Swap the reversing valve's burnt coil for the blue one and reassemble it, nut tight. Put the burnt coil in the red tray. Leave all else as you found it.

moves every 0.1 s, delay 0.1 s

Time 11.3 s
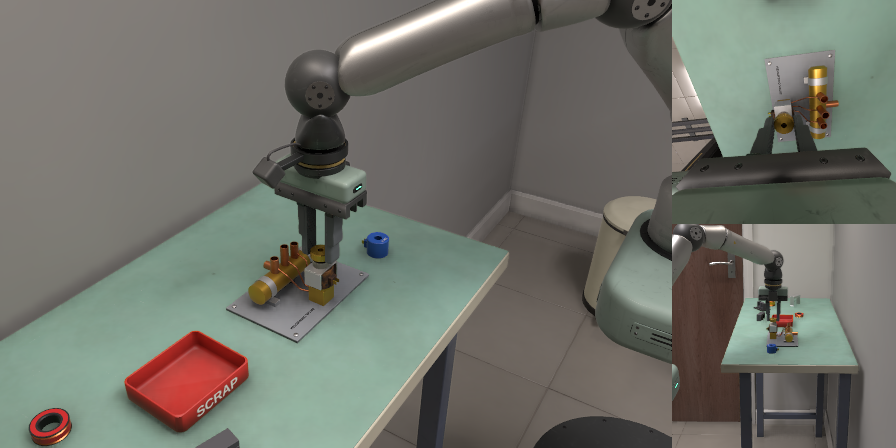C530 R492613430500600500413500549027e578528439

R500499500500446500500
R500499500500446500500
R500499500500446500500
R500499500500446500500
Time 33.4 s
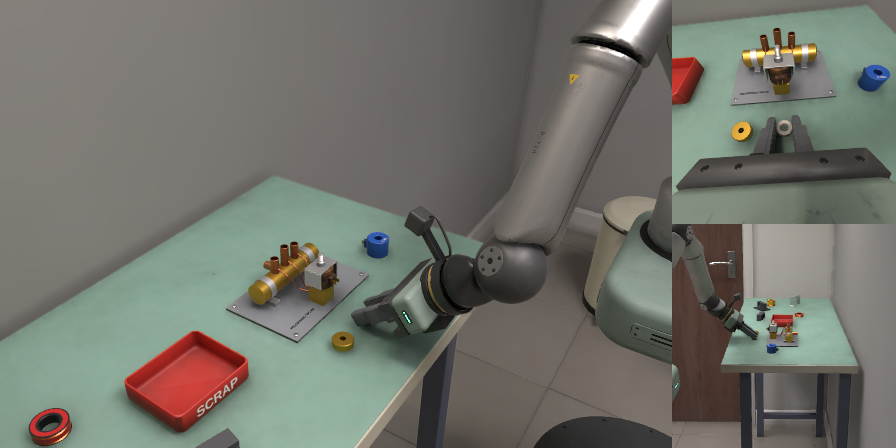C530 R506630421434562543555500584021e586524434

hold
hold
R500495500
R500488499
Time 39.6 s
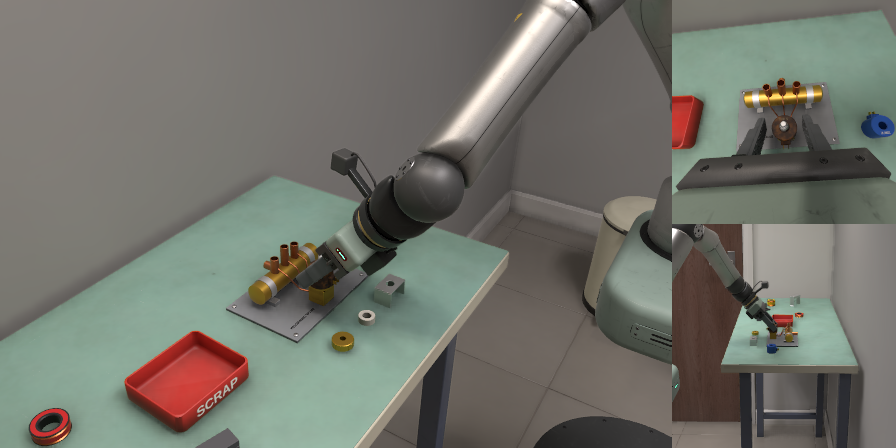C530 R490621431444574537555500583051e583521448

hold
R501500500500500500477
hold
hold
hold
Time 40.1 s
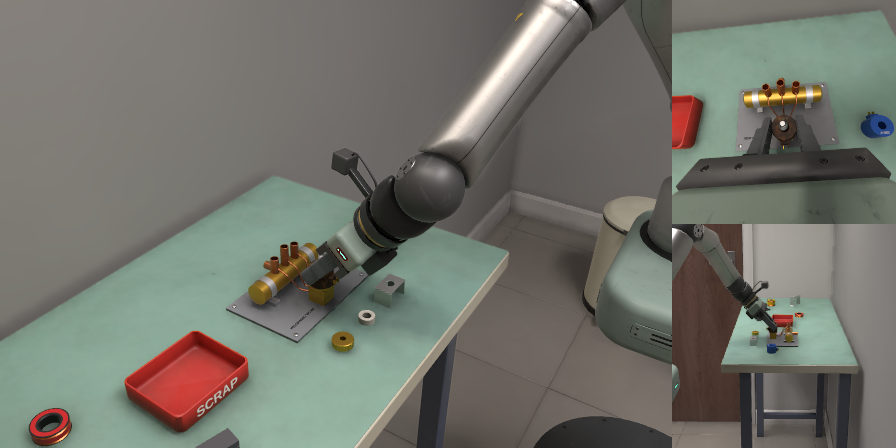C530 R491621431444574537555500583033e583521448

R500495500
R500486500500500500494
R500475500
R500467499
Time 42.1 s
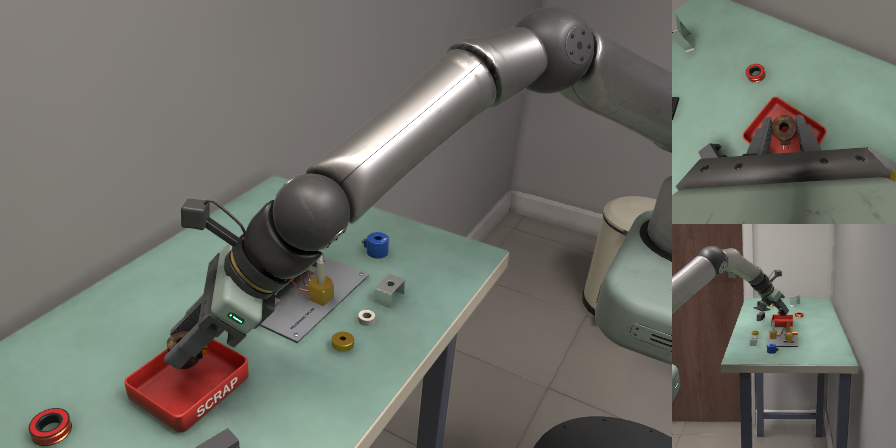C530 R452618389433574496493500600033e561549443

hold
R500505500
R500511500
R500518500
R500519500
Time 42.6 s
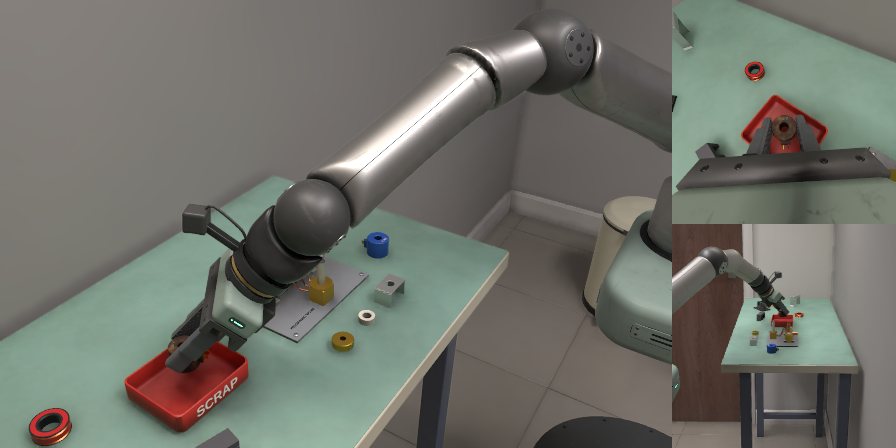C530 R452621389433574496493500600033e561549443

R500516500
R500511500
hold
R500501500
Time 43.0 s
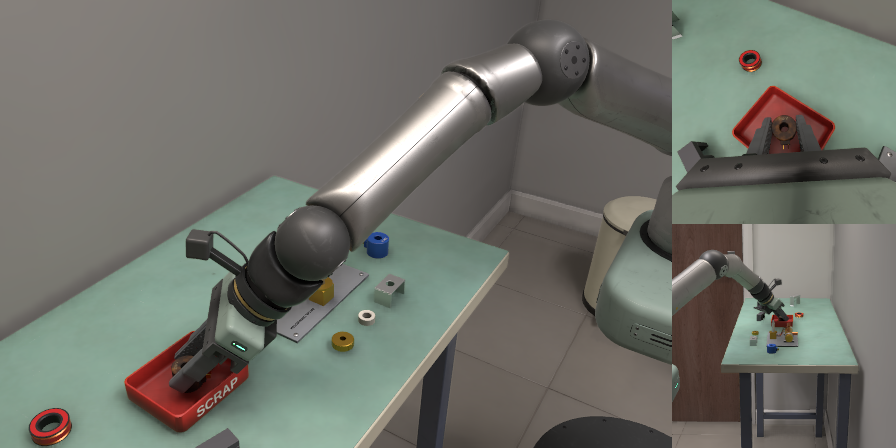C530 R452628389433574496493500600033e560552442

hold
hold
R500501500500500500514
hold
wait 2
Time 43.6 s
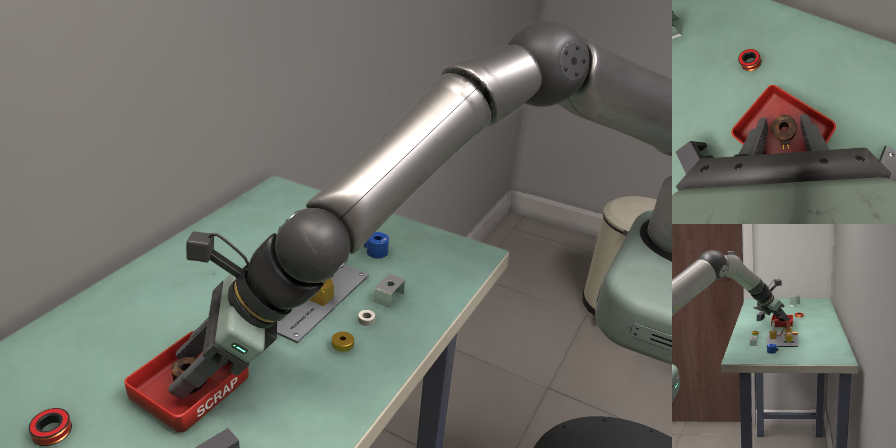C530 R452628389433574495493500600047e560552442

R500497500
R500494500
R500489500
R500484500
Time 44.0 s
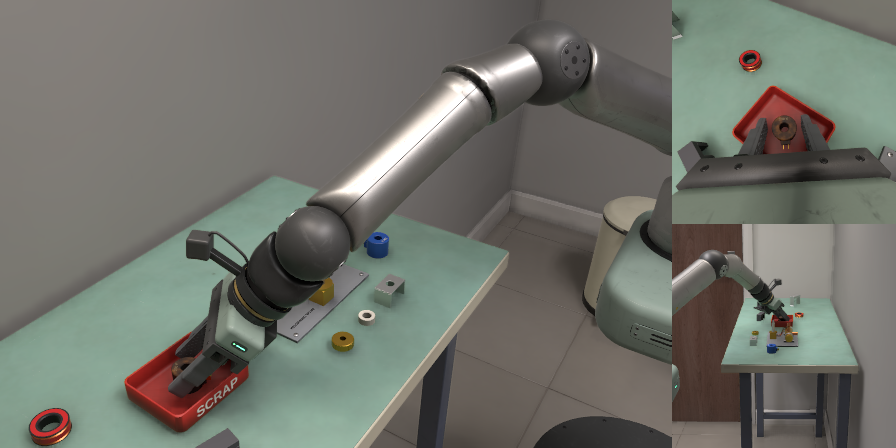C530 R452627389433574496493500600047e560552442

R502475504497503498504
R507466509493509496500
R512465515487515493500
R518474520482522490500
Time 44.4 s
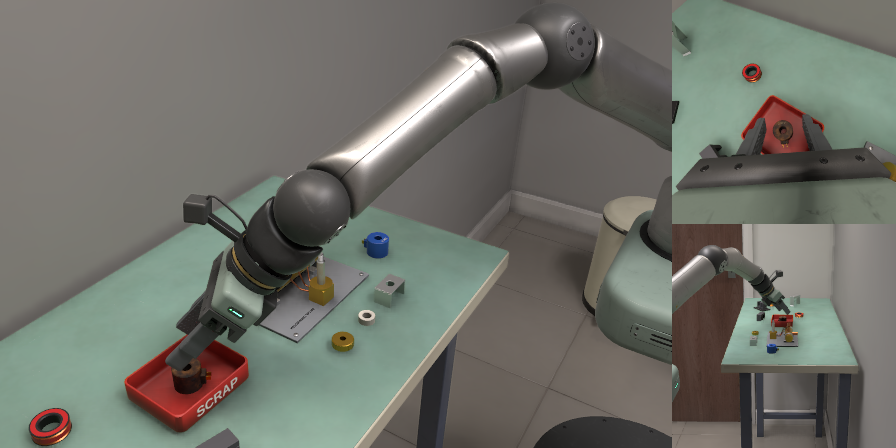C530 R454616391435576496500505600051e562546445

R521484525481527488500
R522490525481528487500
R522494526482529487500
R522497526483530487500
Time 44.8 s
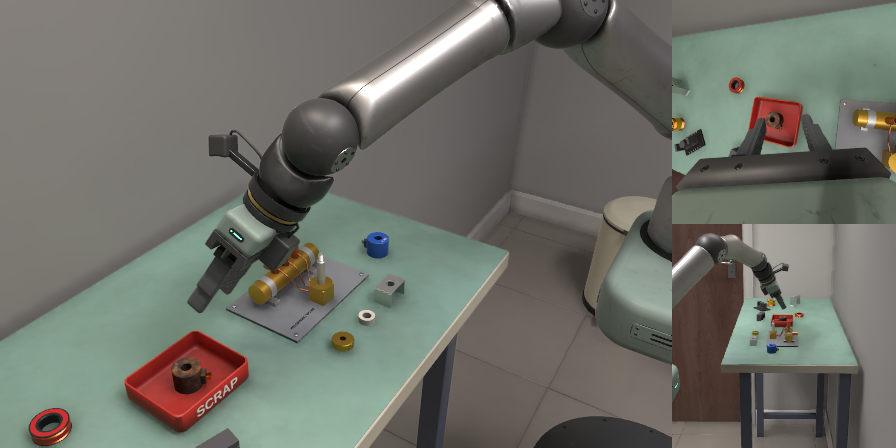C530 R462607401447585496539529587051e566537453

R522499525484531488500
R521500526486531488500
R522501526488531487500
R522502525489532487500
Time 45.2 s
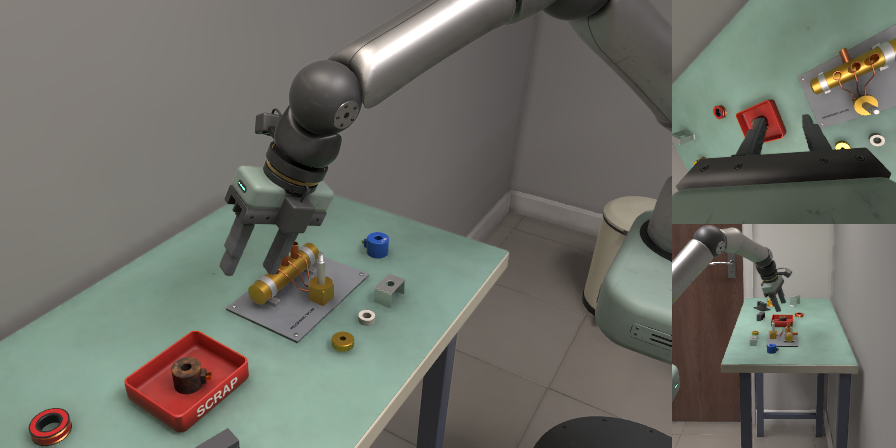C530 R472606412461592495579536550051e570530460

R522502526490533487500
R522503525491533487500
R522502525493533488500
R522503525494534488500
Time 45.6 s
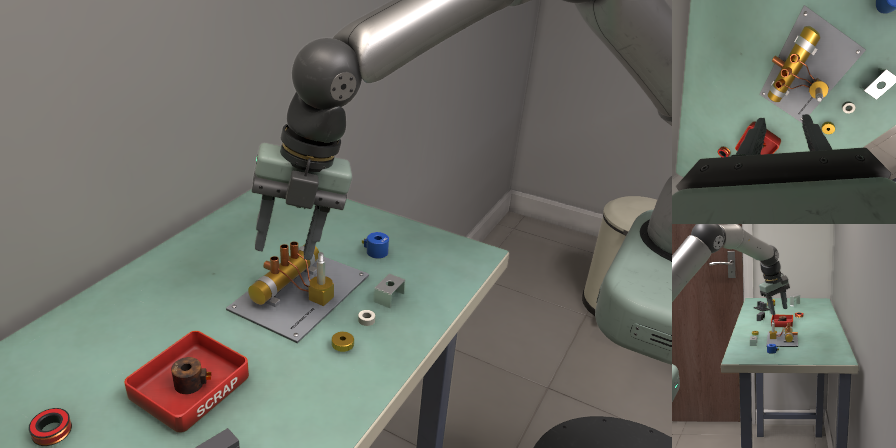C530 R482607424478597495598522498051e573526465

R522503525495534487500
R522504526497534487500
R522504526499534487500
R522504525500534487500
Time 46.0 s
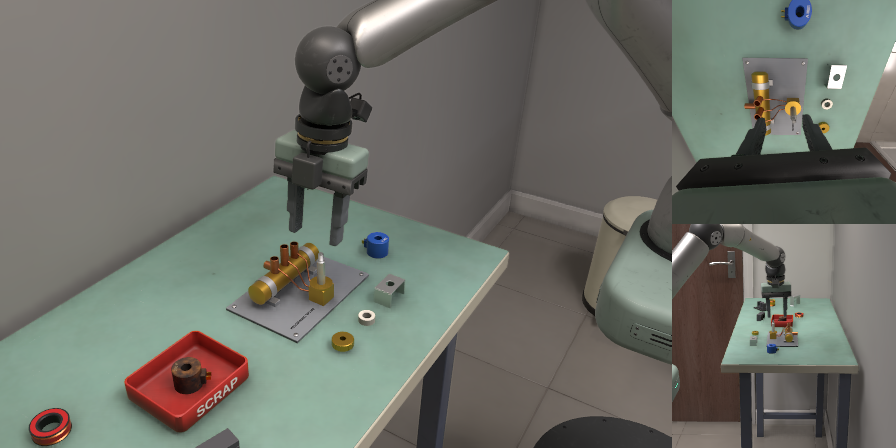C530 R492609435495600495585502448051e576523468

R522505526501534488500
R522507526503534488500
R522508526504534487500
R522510525506534487500
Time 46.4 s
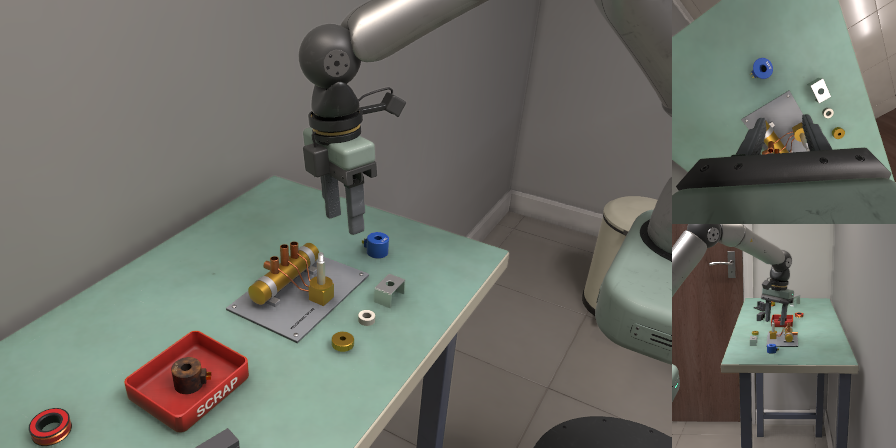C530 R502611447511599495546491412051e578522470

R521514524507532488500
R519519522507529489500
R515520517506522491500
R508517509504512496500
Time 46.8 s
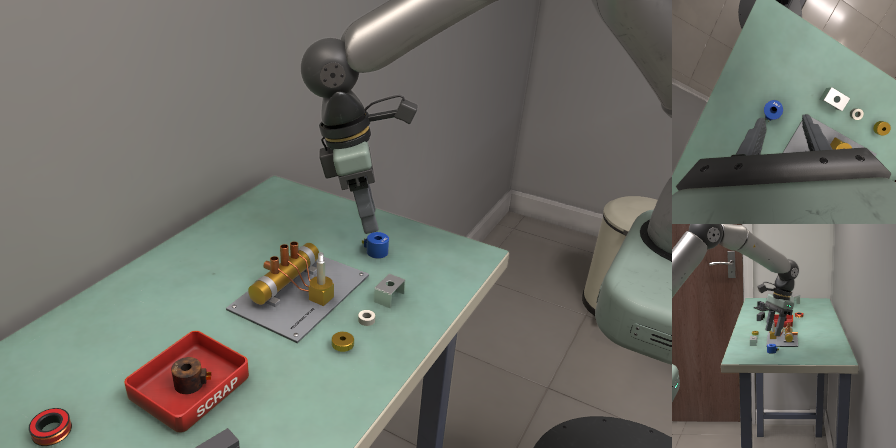C530 R511617458527596495496496400051e577523470

R503512503502504499500
hold
hold
R500500500500500500500
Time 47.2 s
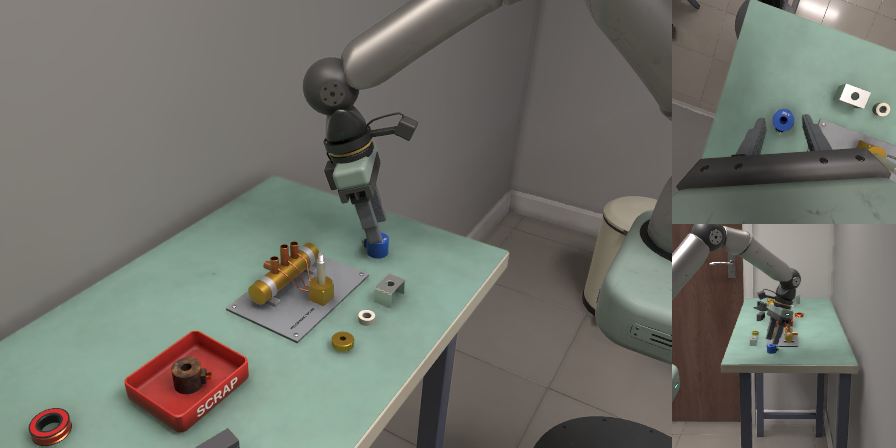C530 R513623460530595496485500401051e575524471

hold
R500502500
R501505500
R502510500500501500500
R503514500500502500500
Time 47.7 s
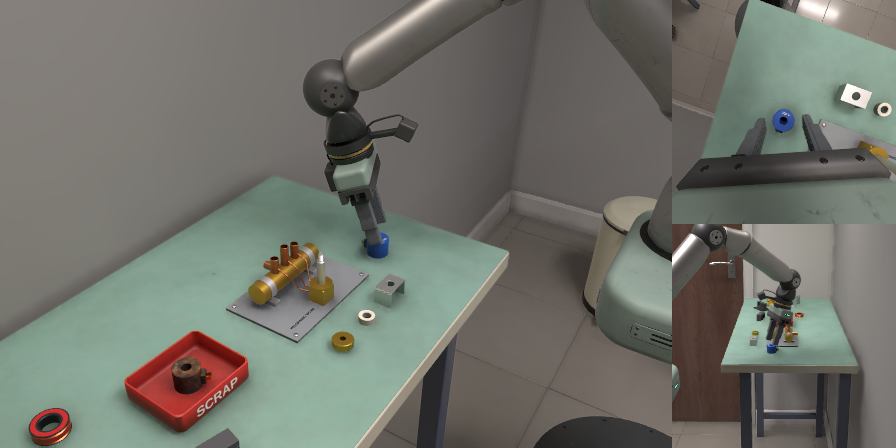C530 R514624460530595496485500401051e575524471

R503515500500502500500
R502511500
R501507500500500500477
hold
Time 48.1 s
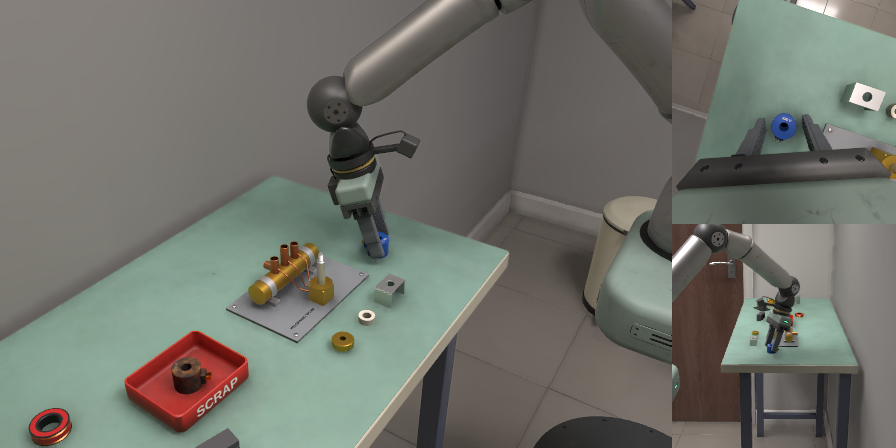C530 R515630460530595495483500402051e573526471

hold
hold
R500498499
R500494499500500500494
R499484499500497500500
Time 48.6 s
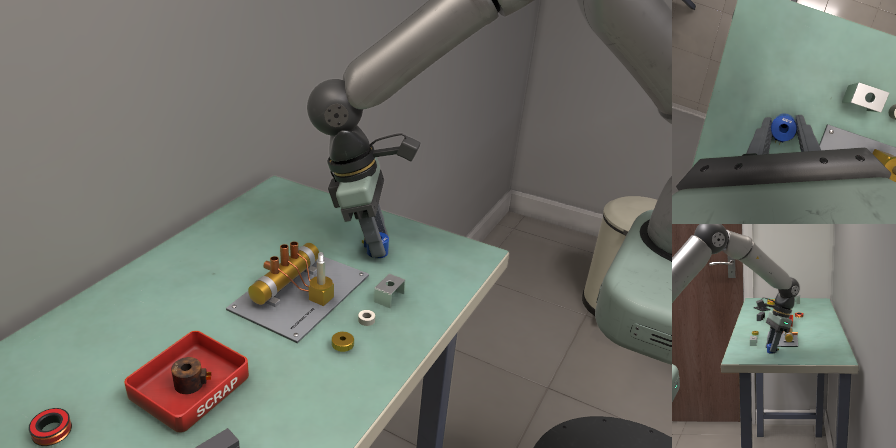C530 R515630460530595495483500401033e573526471

R498472498500491500500
R496466495500481500500
R494469492500470500500
R492476490500464500500
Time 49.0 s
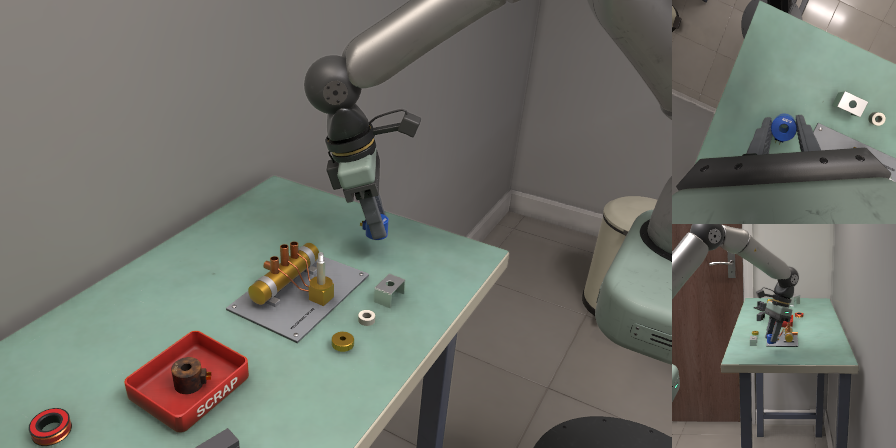C530 R514619459531595500498500400033e576523470

R491482491500463499500
R491487491500463499500
R491490489500463500500
R490491489500462501500
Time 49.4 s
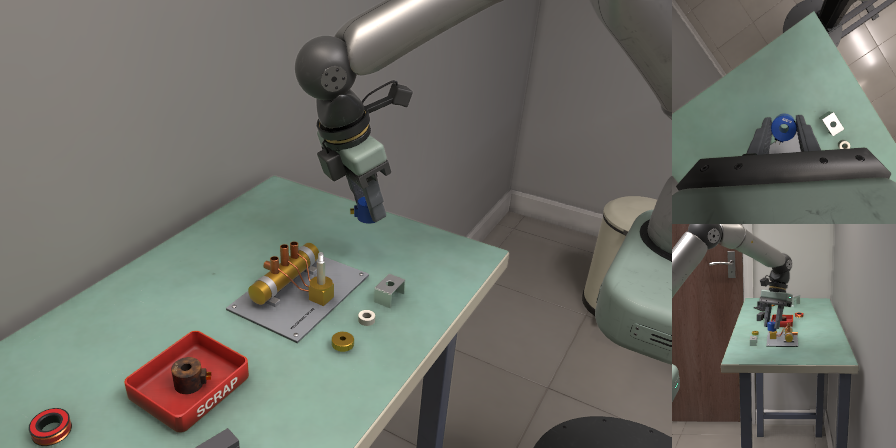C530 R510611455527595516552500415033e576523466

R490492490500463500500
R490494489500463500500
R489495488500462500500
R489495488500462500500
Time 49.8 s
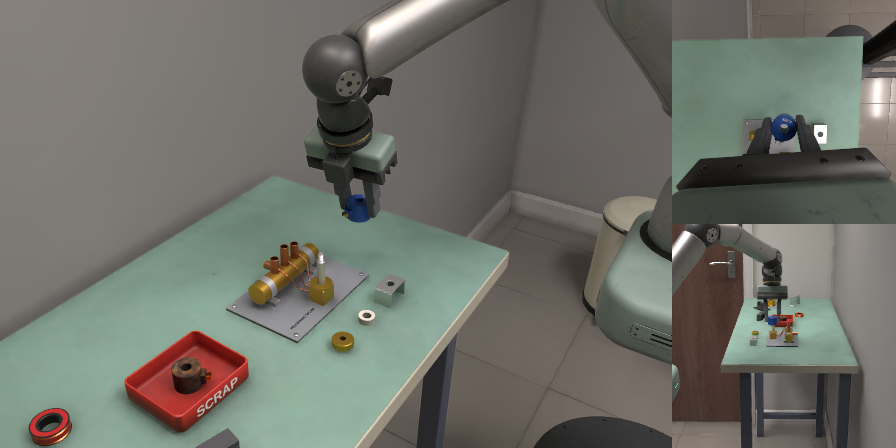C530 R506607450513595528591500458033e578522464

R489496488500463501500
R490496487500463501500
R490497487500463500500
R489498487500463499500
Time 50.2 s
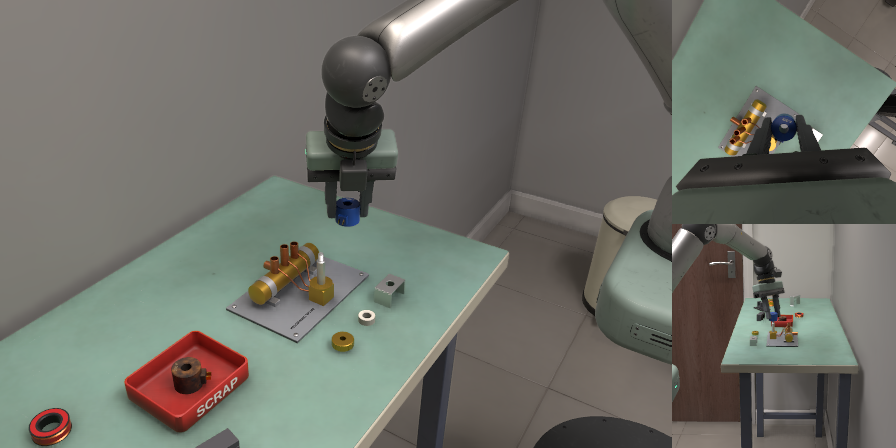C530 R501605444495595531599500515033e580520464

R489497486500462500500
R490498486499462500500
R490498486499463500500
R490500486500463500500
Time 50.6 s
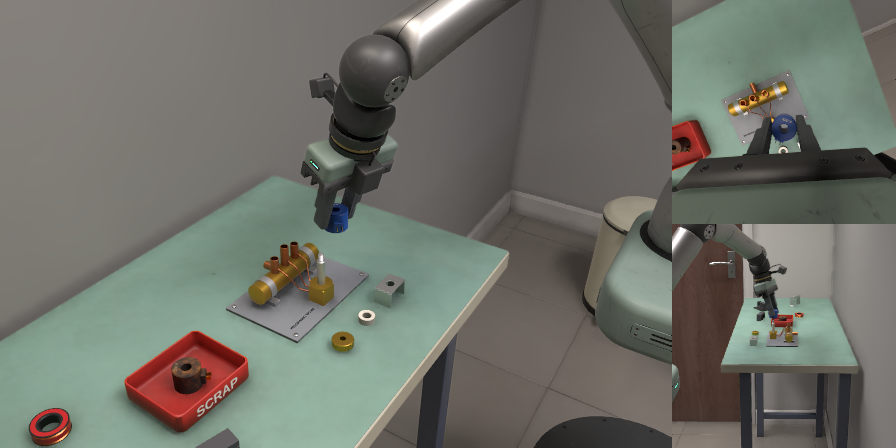C530 R496605438479595523574500568033e582518467

R491502485500463500500
R493505486500467500500
R494509490500475500500
R497510493500484500500
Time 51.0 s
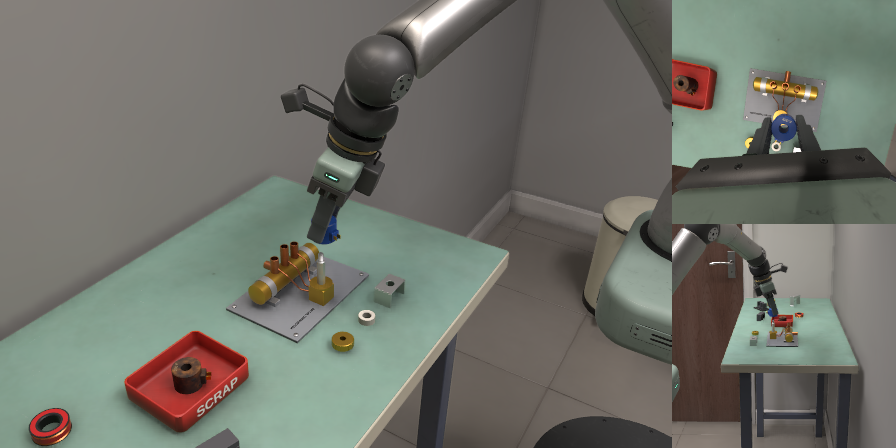C530 R492606432471595509527500596033e581519473

R499507497
R500502499
R500501500500500500500
R500500501
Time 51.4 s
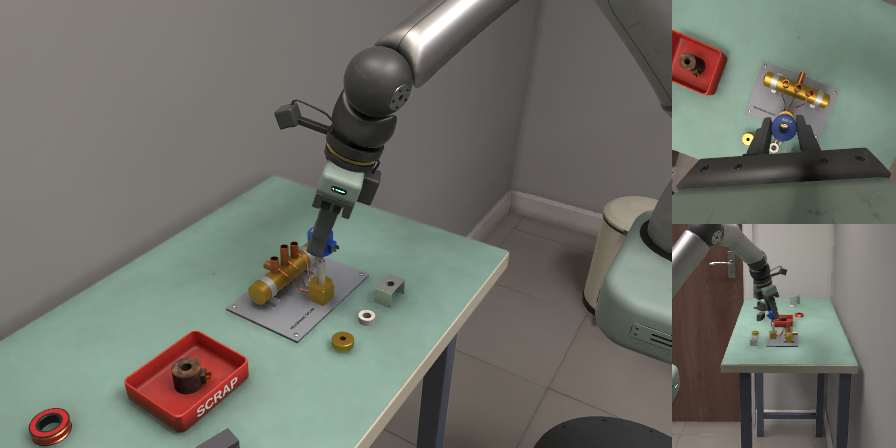C530 R491609430469595504513500599033e579521474

hold
hold
R500505500
R500510500
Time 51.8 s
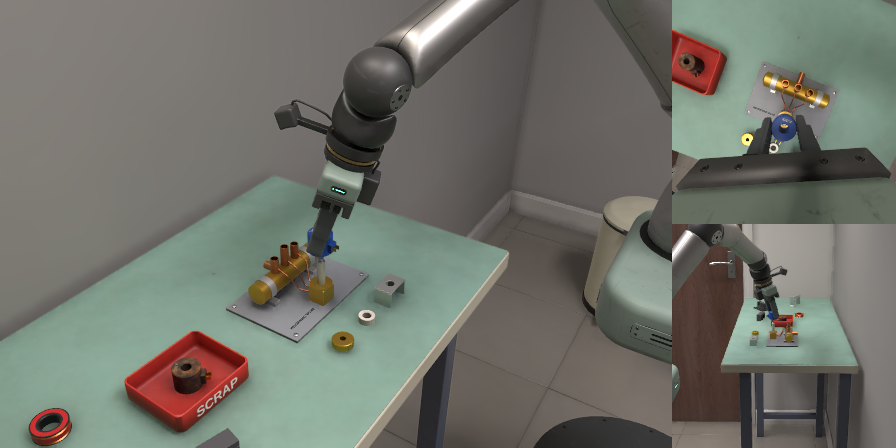C530 R491609430470595504513500599033e579521474

R500514500
R501516500
R501517500
R500517500
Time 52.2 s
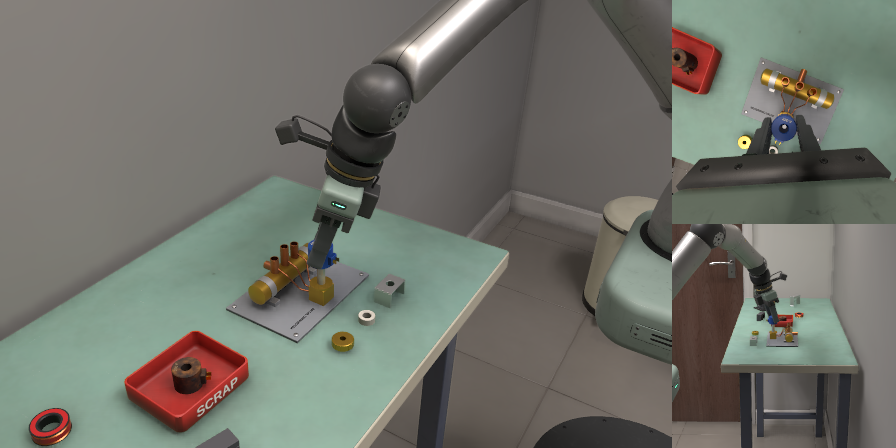C530 R491615430470595505513500599033e577522474

R500515500
R501512500
R501506500
hold
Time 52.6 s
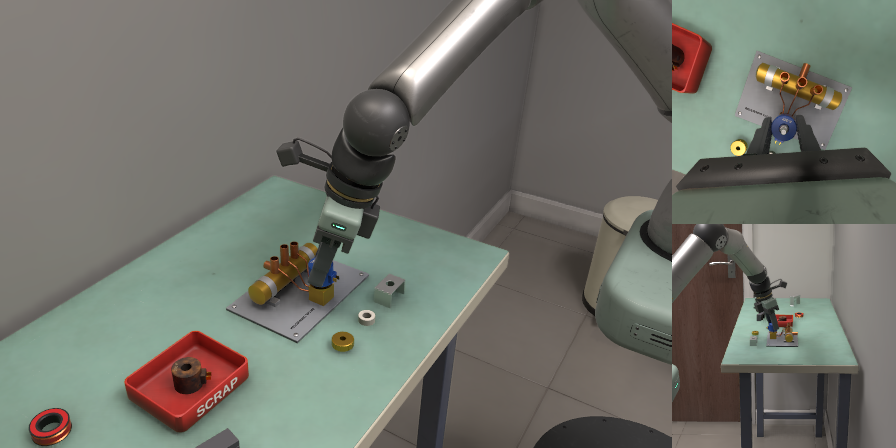C530 R491622430470595504513500599033e575524474

hold
R500500500500500500514
hold
hold
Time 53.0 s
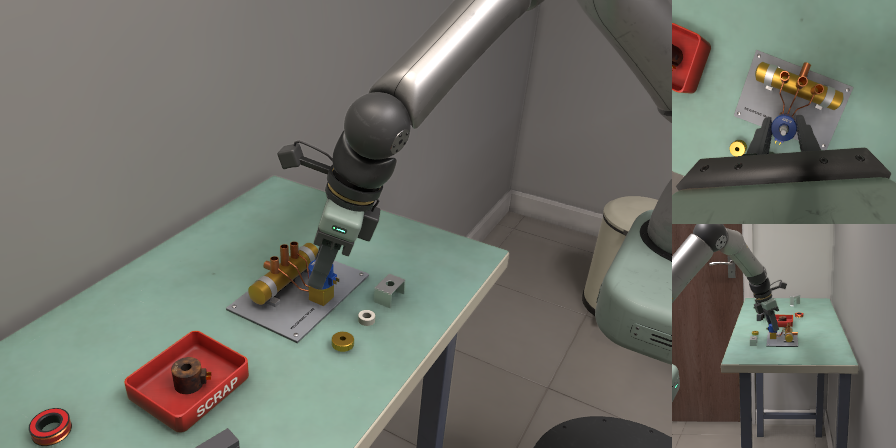C530 R491622430469595504513500599046e575524473

hold
R500498500
R500491500
R500482500
R500474500
